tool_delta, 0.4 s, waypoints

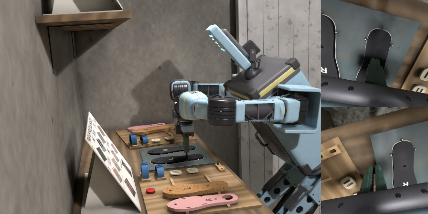R 80 486 1788, 0 100 0, 16 0 -99, 6. L 82 506 1566, -1 100 0, 16 1 -99, 0. Base. Camera 559, -1 19 98, 100 6 0

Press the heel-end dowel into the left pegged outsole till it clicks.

R499500501500500500494 L501503522499501500500 B500500500
